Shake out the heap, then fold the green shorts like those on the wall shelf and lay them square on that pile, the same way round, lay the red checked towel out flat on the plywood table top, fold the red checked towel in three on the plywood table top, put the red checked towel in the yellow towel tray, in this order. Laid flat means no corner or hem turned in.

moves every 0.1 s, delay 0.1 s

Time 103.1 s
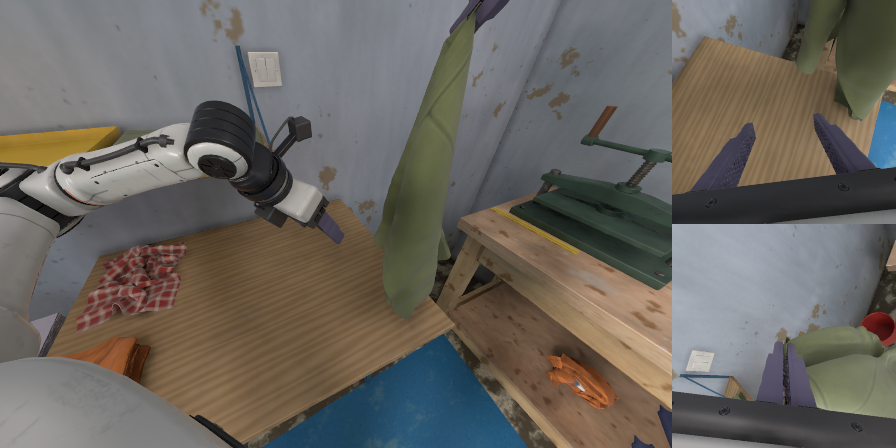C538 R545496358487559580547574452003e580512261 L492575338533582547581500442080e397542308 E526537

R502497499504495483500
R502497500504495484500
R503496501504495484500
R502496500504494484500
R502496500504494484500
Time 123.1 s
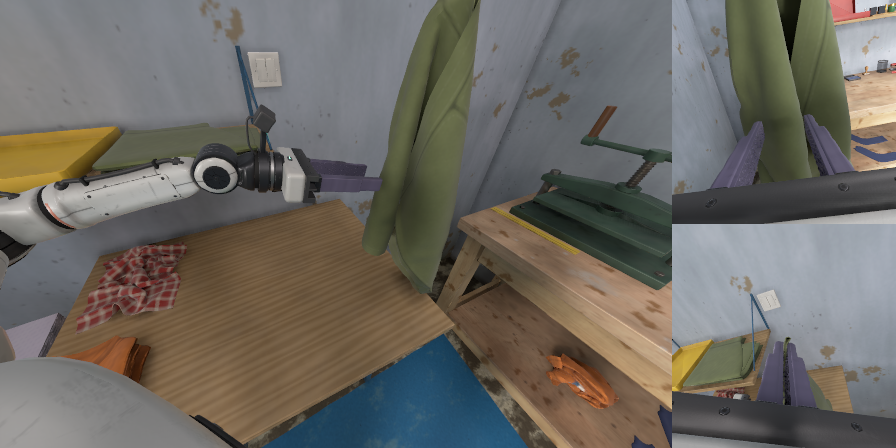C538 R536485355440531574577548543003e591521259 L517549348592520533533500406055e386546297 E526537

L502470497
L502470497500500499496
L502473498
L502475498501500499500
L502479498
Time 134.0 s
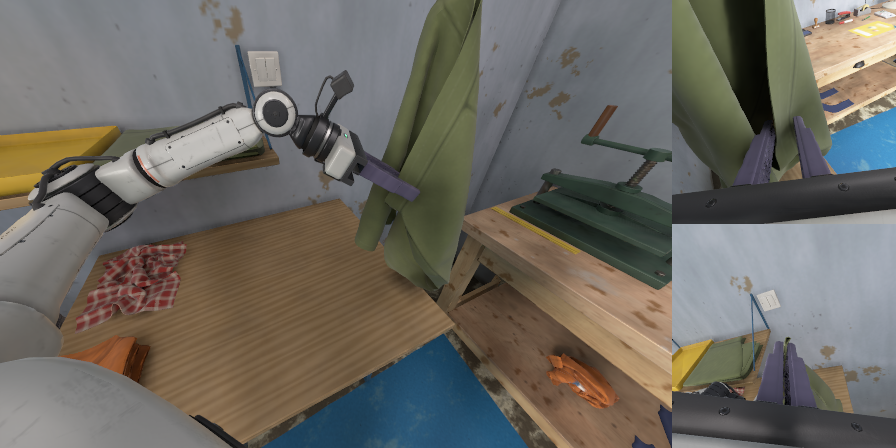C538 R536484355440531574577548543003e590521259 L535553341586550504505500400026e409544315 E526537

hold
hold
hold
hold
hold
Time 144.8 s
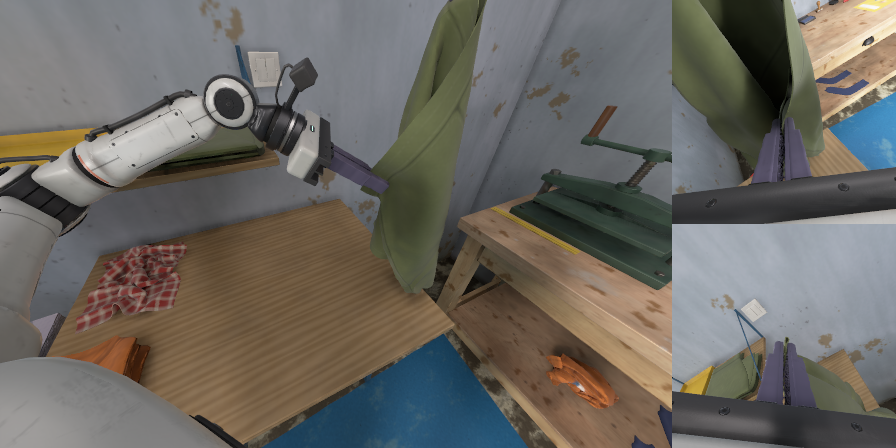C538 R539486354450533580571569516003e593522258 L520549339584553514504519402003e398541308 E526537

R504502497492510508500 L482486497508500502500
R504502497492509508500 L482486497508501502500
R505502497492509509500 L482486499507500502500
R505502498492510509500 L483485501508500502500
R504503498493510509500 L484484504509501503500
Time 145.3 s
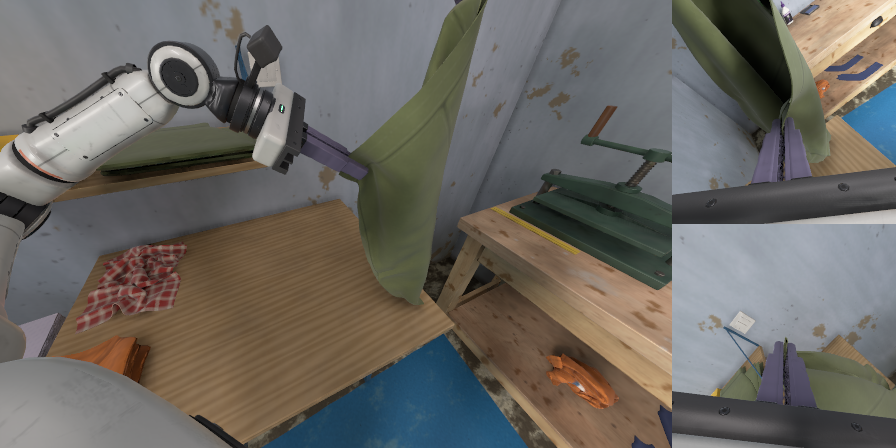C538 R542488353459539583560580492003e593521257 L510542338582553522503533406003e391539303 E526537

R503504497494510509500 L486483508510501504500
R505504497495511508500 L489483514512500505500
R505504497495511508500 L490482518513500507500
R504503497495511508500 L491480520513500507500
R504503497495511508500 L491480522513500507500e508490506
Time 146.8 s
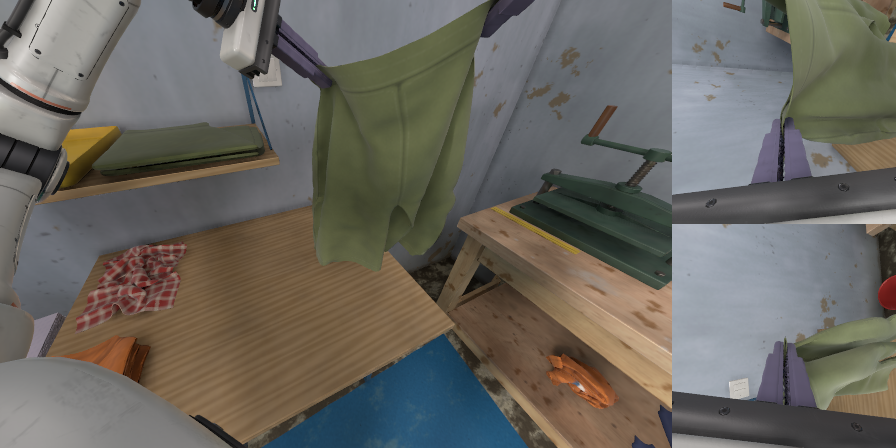C538 R548495348492552585498585448003e591516257 L495511370562551560478584451003e401527309 E526537

R505504497499513508500 L508490523511498509500
R505504496500513507500 L512492523511498510500
R504504496500513507500 L515493524510499510500e521488507
R504504497500513507500 L515494524510499509500
R504504497500513508500 L515493523511498509500
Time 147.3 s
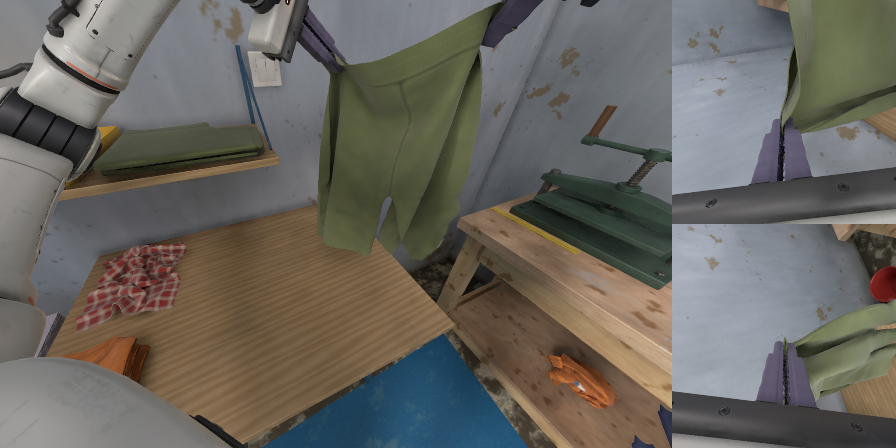C538 R551497346506553585473582450003e589515258 L501506383551550570462586466003e411521314 E526537

R503504496500513508500 L515494523511498510500
R504504496500513507500 L515493524510498510500
R504503496500513507500 L515493524510498510500
R504504496500513507500e497491498 L515493523511498509500
R504504496500513507500e499487495 L514494521511499509500
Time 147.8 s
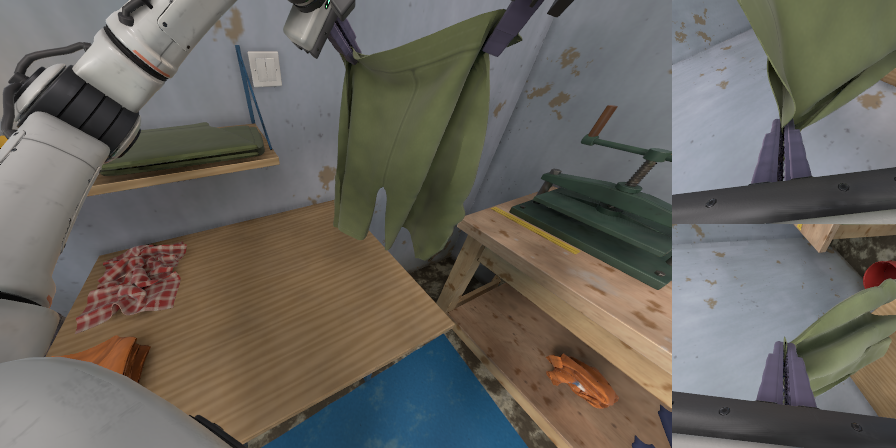C538 R553499344519555581451577459003e586514259 L509503396540545580447582481003e425516317 E526537

R504503497501512507500e499488495 L512494519509499509500
R503503497500510506500e496492498 L511495517508499508500
R502502497500507504500 L509496513506499505500
R501502498500504503500e500496498 L506497509504499503500
L502498505
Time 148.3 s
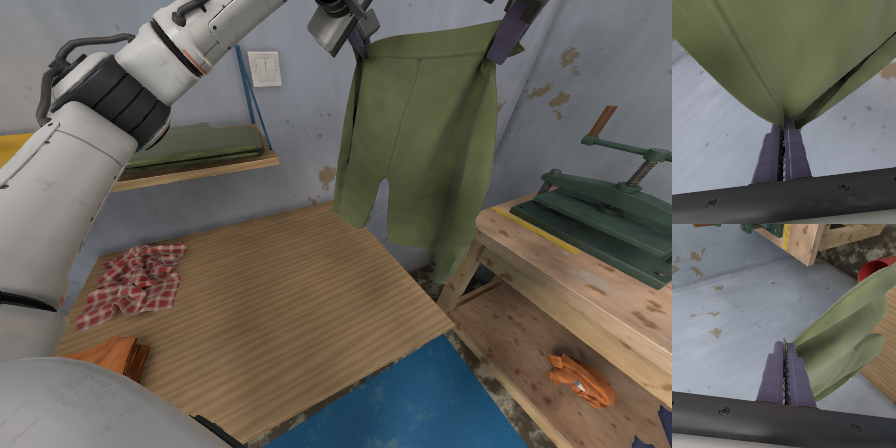C538 R555502343528557577437571470003e585509257 L515500405533538586436576491003e435514318 E526537

hold
hold
hold
hold
hold
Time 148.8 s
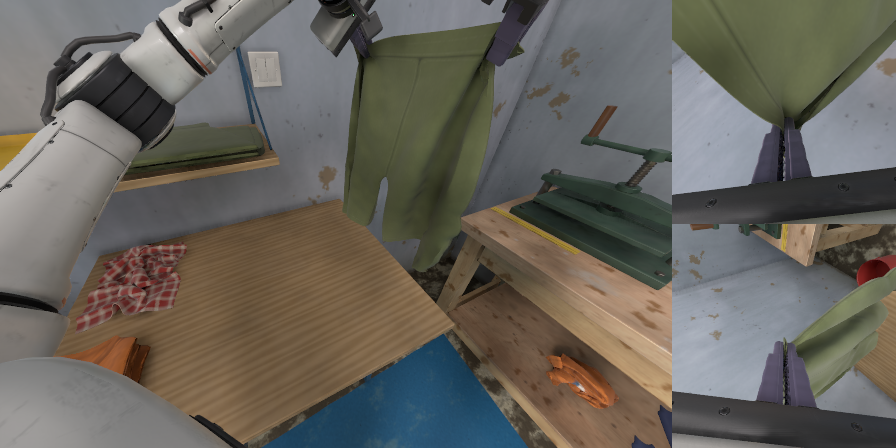C538 R555502343528558577436571470003e585508257 L516500406532538587435576491003e437514318 E526537

hold
hold
hold
hold
hold
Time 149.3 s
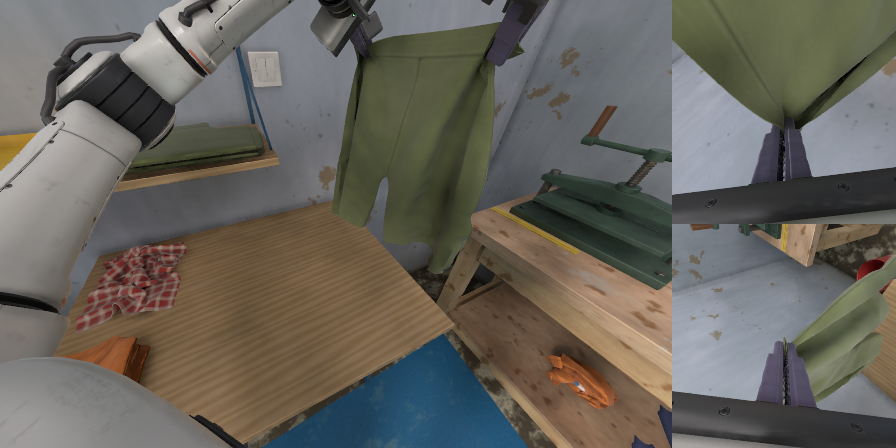C538 R555502343528558577436571470003e585508257 L516500406532538587435576491003e437514318 E526537

hold
hold
hold
hold
hold
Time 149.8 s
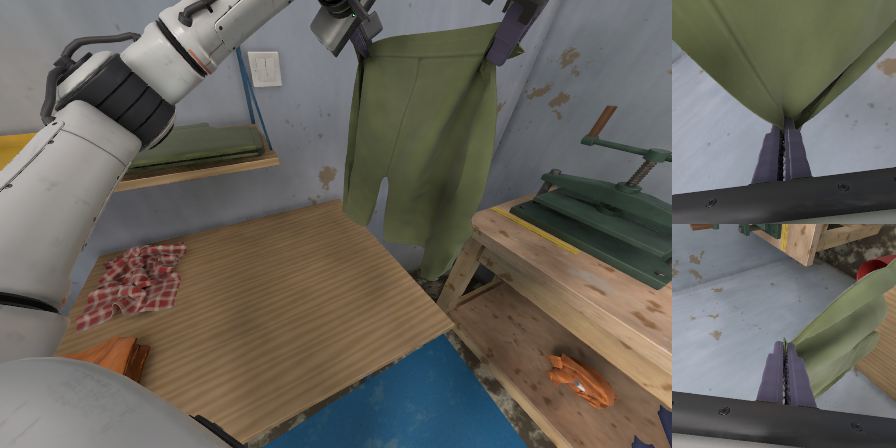C538 R555502343528558577436571470003e585508257 L516500406532538587435576491003e437514318 E526537

hold
hold
hold
hold
hold
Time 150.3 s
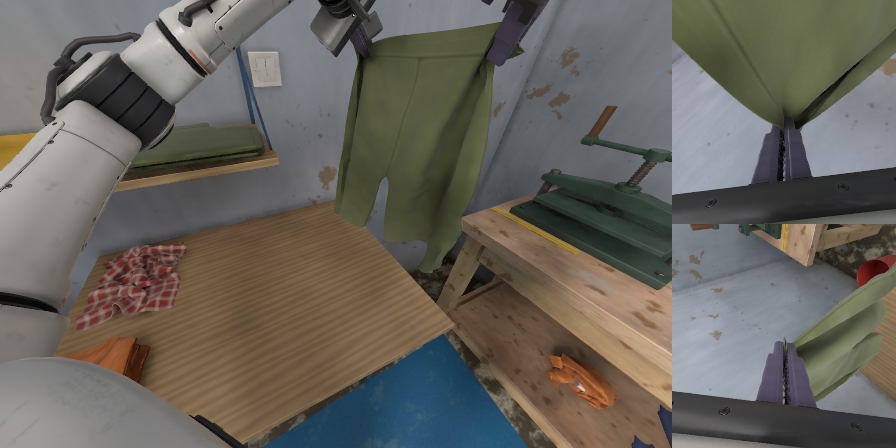C538 R555502343528558577436571470003e585508257 L516500406532538587435576491003e437514318 E526537

hold
hold
hold
hold
hold
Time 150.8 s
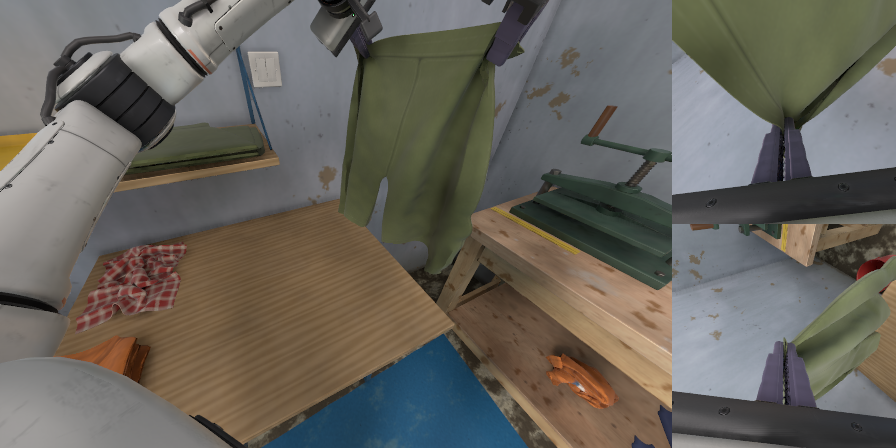C538 R555502343528558577436571470003e585508257 L516500406532538587435576491003e437514318 E526537

hold
hold
hold
hold
hold
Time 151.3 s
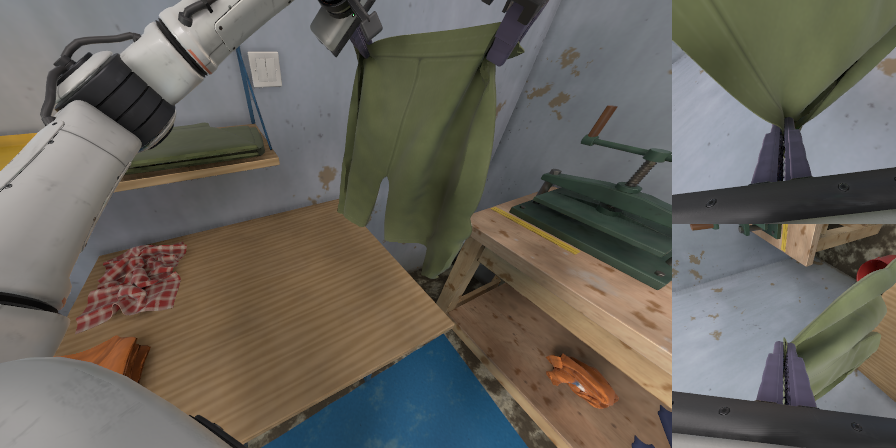C538 R555502343528558577436571470003e585508257 L516500406532538587435576491003e437514318 E526537

hold
hold
hold
hold
hold
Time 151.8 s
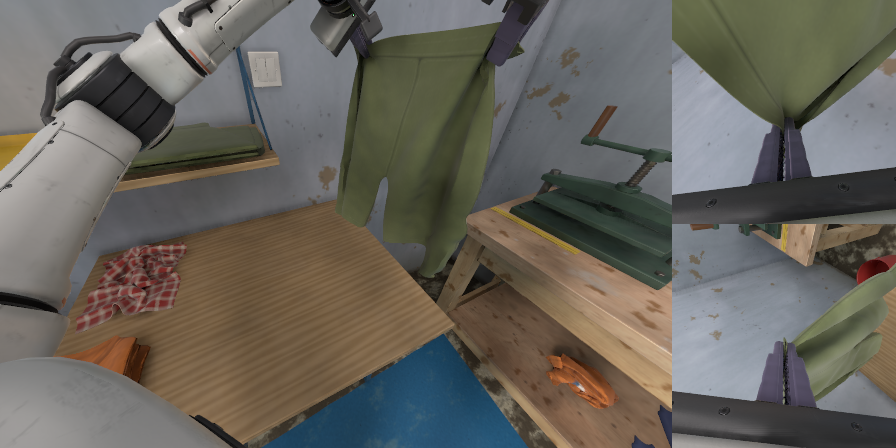C538 R555502343528558577436571470003e585508257 L516500406532538587435576491003e437514318 E526537

hold
hold
hold
hold
hold
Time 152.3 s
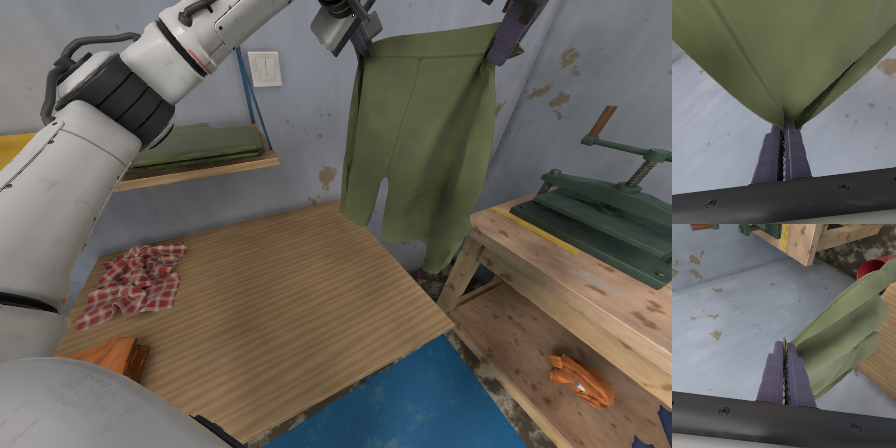C538 R555502343528558577436571470003e585508257 L516500406532538587435576491003e437514318 E526537

hold
hold
hold
hold
hold
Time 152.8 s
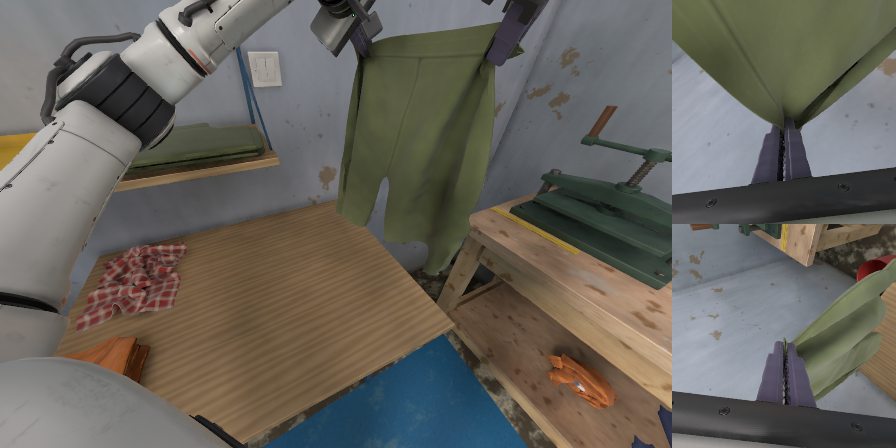C538 R555502343528558577436571470003e585508257 L516500406532538587435576491003e437514318 E526537

hold
hold
hold
hold
hold
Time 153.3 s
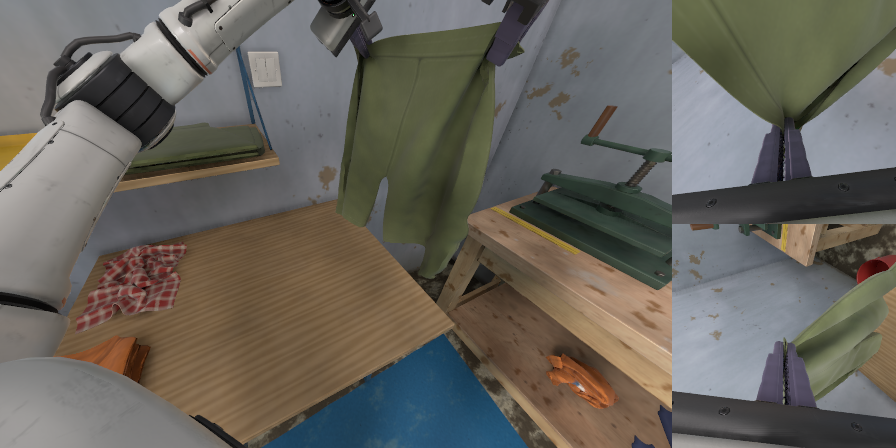C538 R555502343528558577436571470003e585508257 L516500406532538587435576491003e437514318 E526537

hold
hold
hold
hold
hold
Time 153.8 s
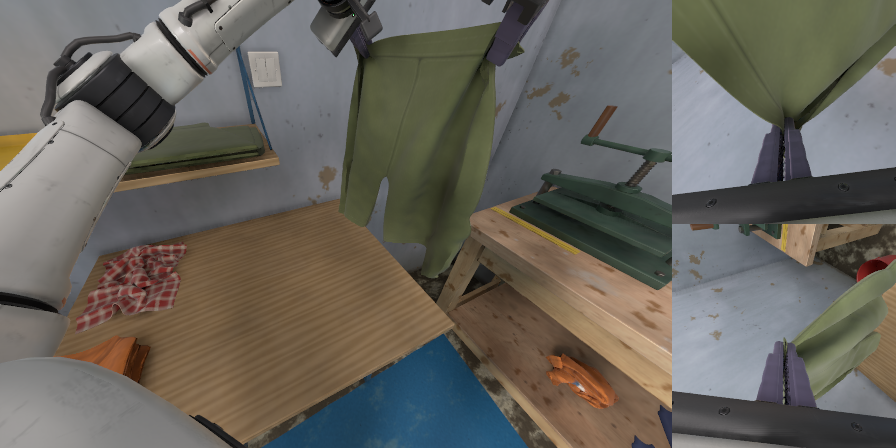C538 R555502343528558577436571470003e585508257 L516500406532538587435576491003e437514318 E526537

hold
hold
hold
hold
hold
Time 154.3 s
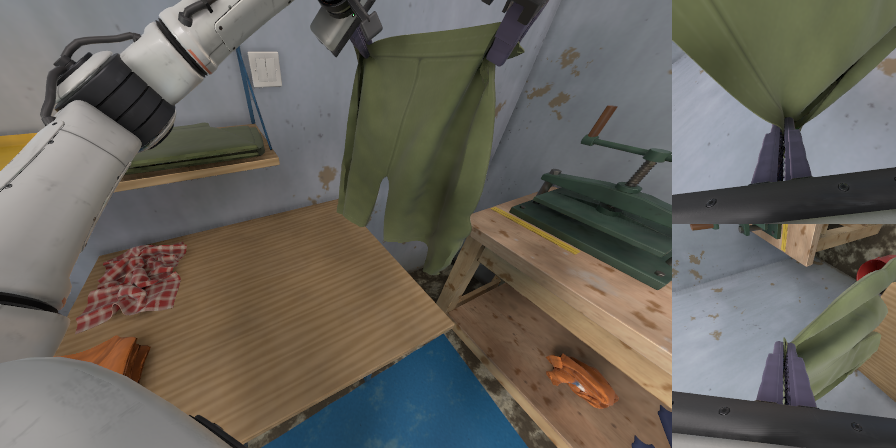C538 R555502343528558577436571470003e585508257 L516500406532538587435576491003e437514318 E526537

hold
hold
hold
hold
hold
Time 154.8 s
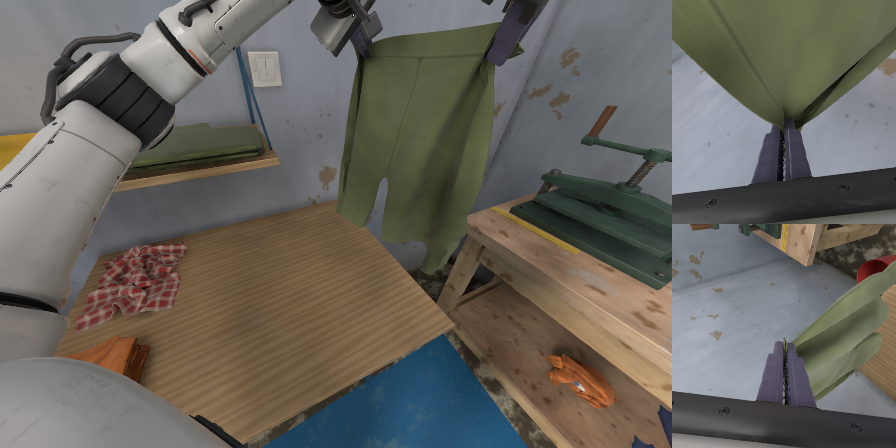C538 R555502343528558577436571470003e585508257 L516500406532538587435576491003e437514318 E526537

hold
hold
hold
hold
hold
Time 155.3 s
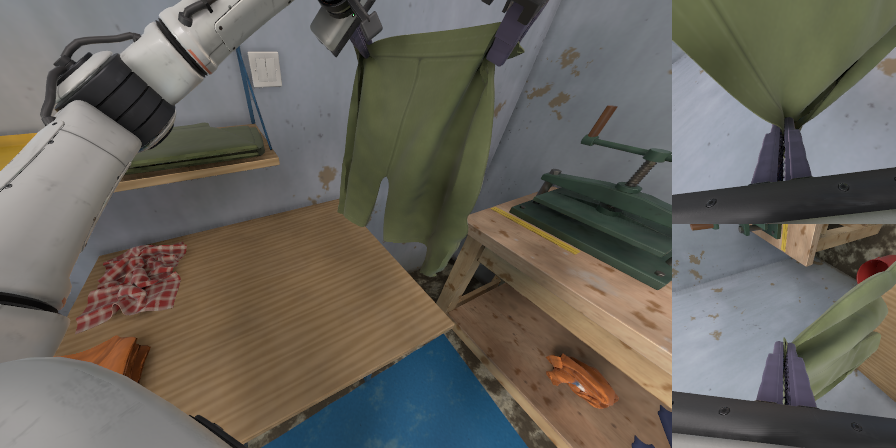C538 R555502343528558577436571470003e585508257 L516500406532538587435576491003e437514318 E526537

hold
hold
hold
hold
hold
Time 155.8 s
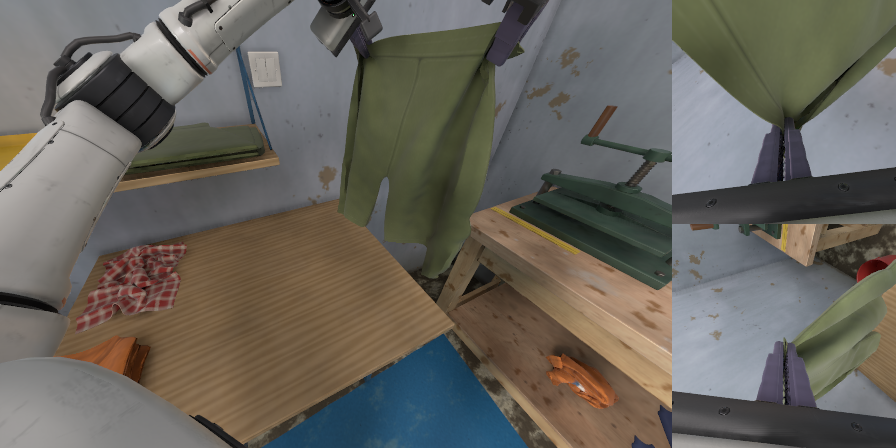C538 R555502343528558577436571470003e585508257 L516500406532538587435576491003e437514318 E526537

hold
hold
hold
hold
hold
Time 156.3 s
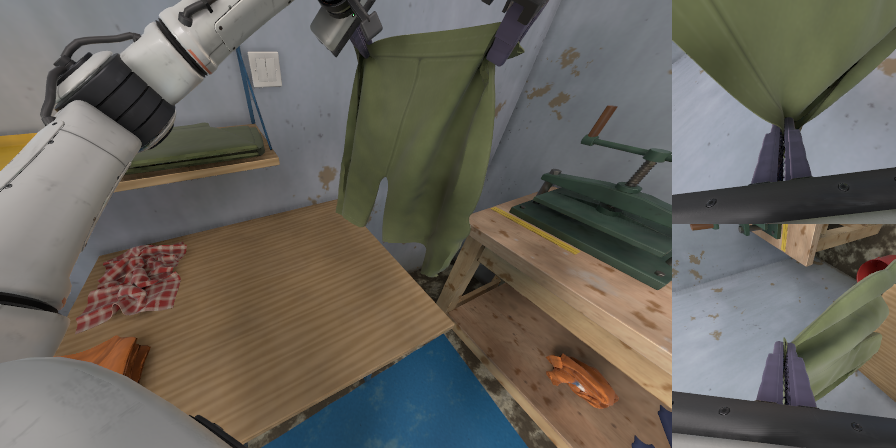C538 R555502343528558577436571470003e585508257 L516500406532538587435576491003e437514318 E526537

hold
hold
hold
hold
hold
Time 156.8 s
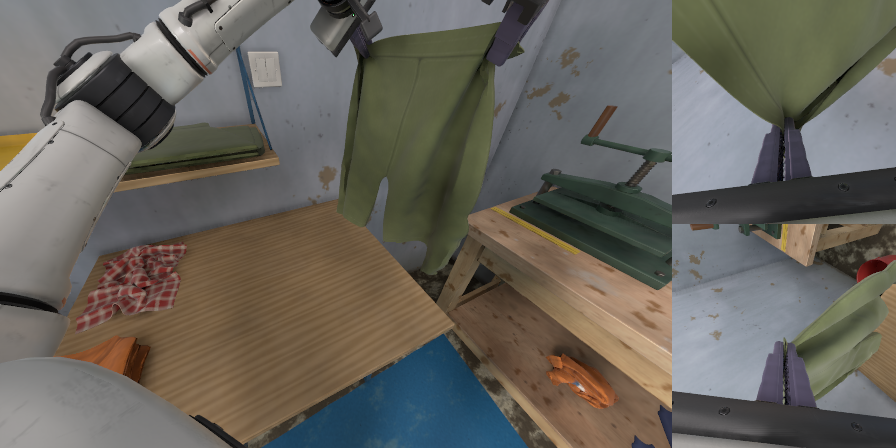C538 R555502343528558577436571470003e585508257 L516500406532538587435576491003e437514318 E526537

hold
hold
hold
R472487491e483480497 L472488489
R448477484e467461492 L450478479
R456480485e474470492 L457480482
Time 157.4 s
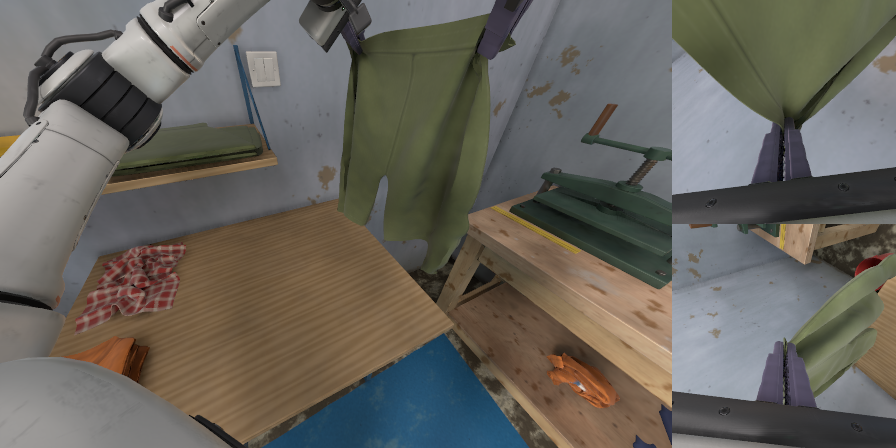C538 R547499341528558577435570470003e581505256 L508497403532538587435576491003e432513317 E526537

R490495497e496492497 L491495496
R546519520500500501500 L546520520
R583535536 L582536536
R565529528 L564529527
R519508507 L519508506
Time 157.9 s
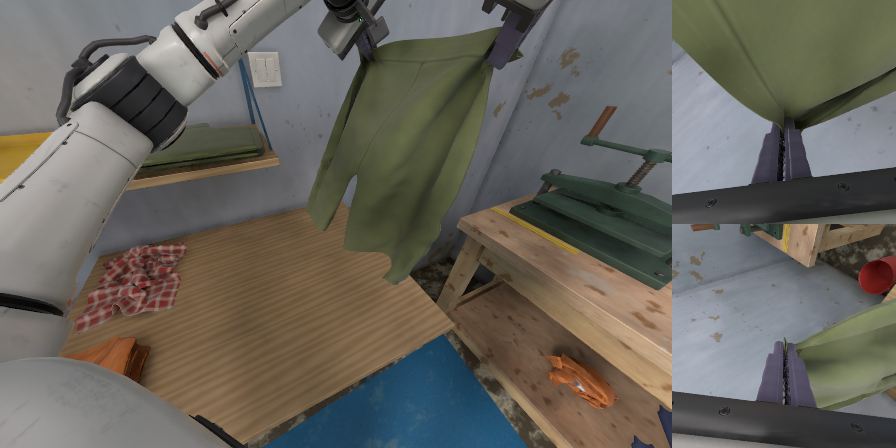C538 R561505348528558576435570471003e586504253 L522504410532539586435575491003e439514318 E526537

R458480481 L458479482e463496497
R419463465 L419463465e429493491
R434471470 L433470470
R476490488 L475490488
R536515515 L536515515
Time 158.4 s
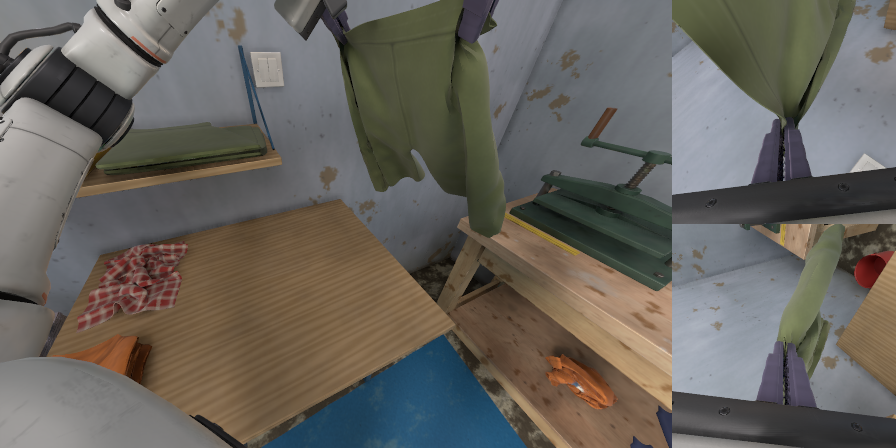C538 R540495338529557577436572471003e578498255 L502493400533537587436576492003e427513316 E526537

R580534536 L579534535
R571531531 L570531530
R530513512 L529512511
R470485486 L469484486
R424465467 L423465467e432494493
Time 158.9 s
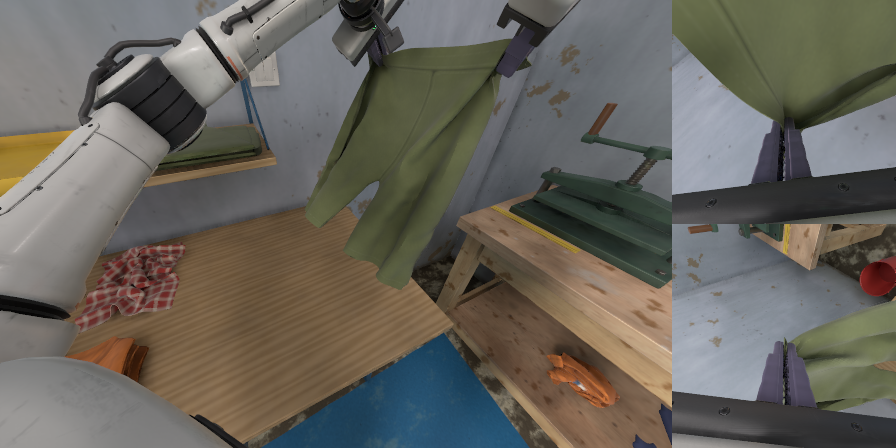C538 R562505348528558577435570471003e589507253 L523504410532538587435575491003e445514318 E526537

R428468468 L427468469
R466485484 L465485484
R516506505 L514505505
R551521519 L548521520
R547521517 L545521519
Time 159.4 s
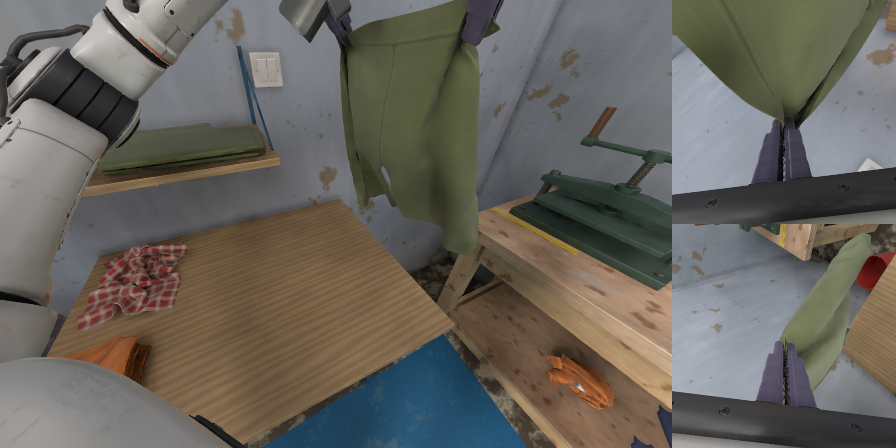C538 R546498340529557577436571471003e577498254 L507496403533538587435576491003e427513316 E526537

R521510507 L519508509
L499498501
hold
hold
hold
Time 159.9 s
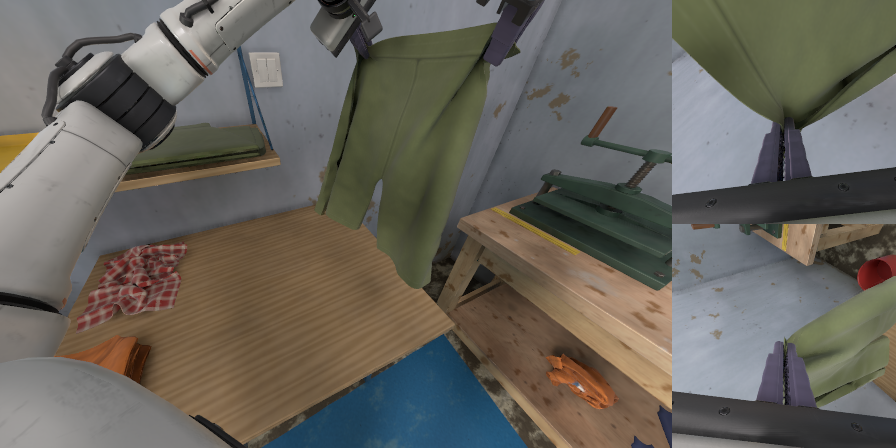C538 R554502344529557577436571471003e586503253 L516500406532538587435576491003e437514318 E526537

hold
L498499499
hold
hold
hold
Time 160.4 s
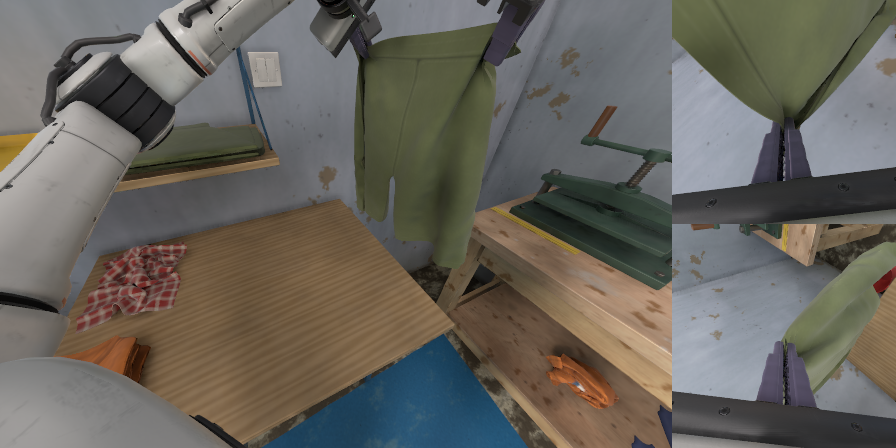C538 R554502344528557577436571471003e586503253 L515500406532538587435576491003e436514318 E526537

hold
hold
hold
hold
hold
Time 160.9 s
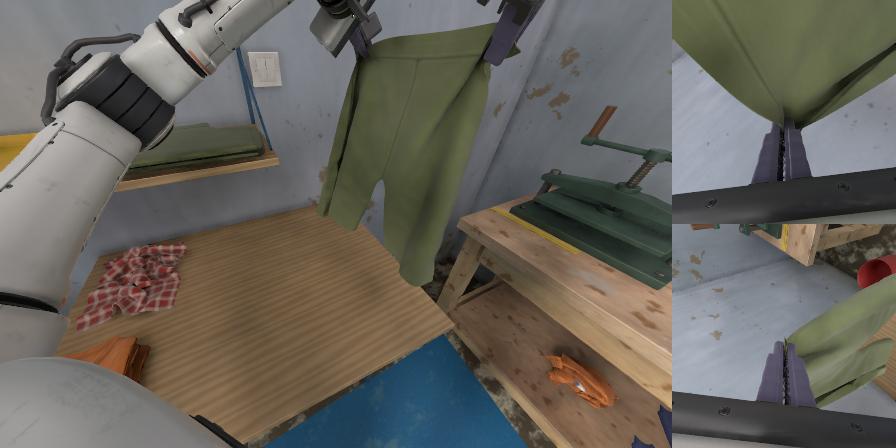C538 R554502344528557577436571471003e586503253 L515500406532538587435576491003e436514318 E526537

hold
hold
hold
hold
hold
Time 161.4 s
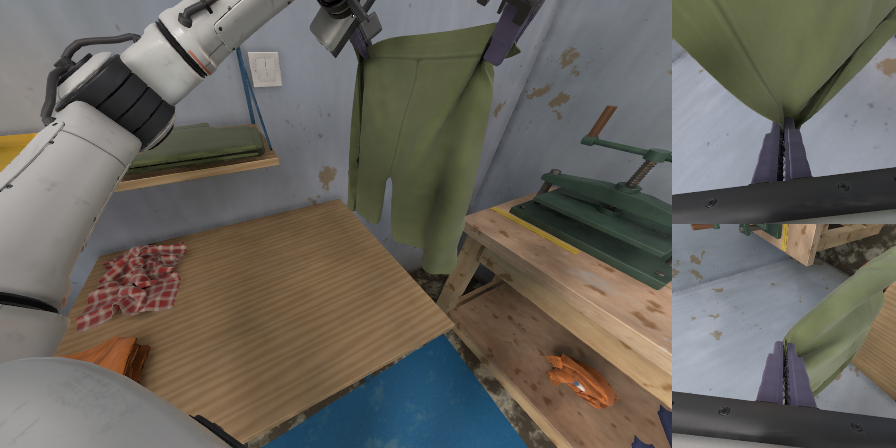C538 R554502344528557577436571471003e586503253 L515500406532538587435576491003e436514318 E526537

hold
hold
hold
hold
hold
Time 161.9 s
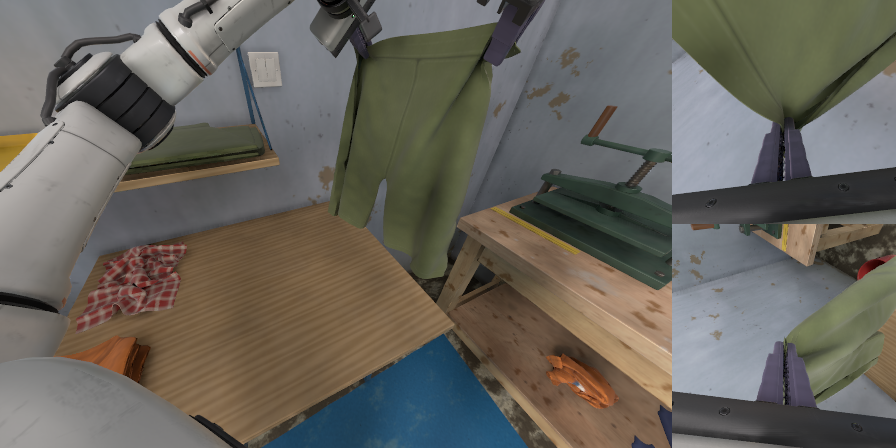C538 R554502344528557577436571471003e586503253 L515500406532538587435576491003e436514318 E526537

hold
hold
hold
hold
hold
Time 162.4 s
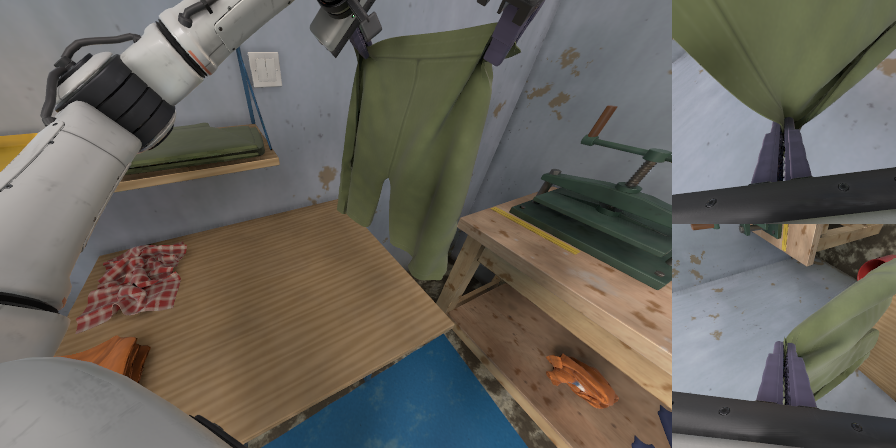C538 R554502344528557577436571471003e586503253 L515500406532538587435576491003e436514318 E526537

hold
hold
hold
hold
hold
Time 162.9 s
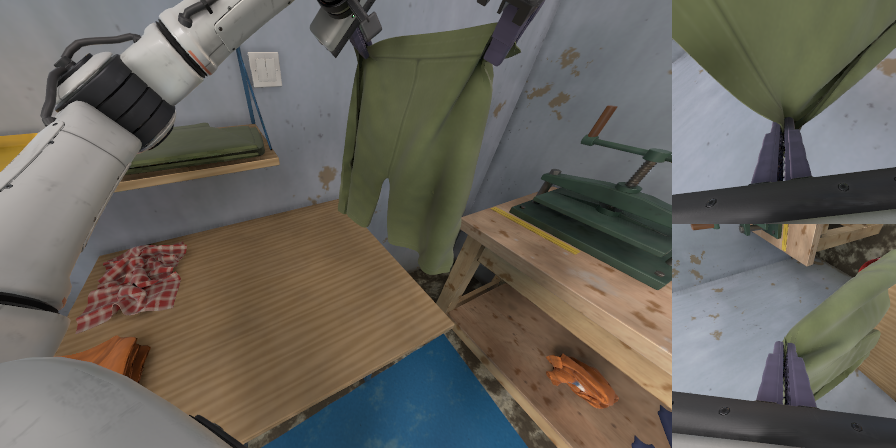C538 R554502344528557577436571471003e586503253 L515500406532538587435576491003e436514318 E526537

hold
hold
hold
hold
hold
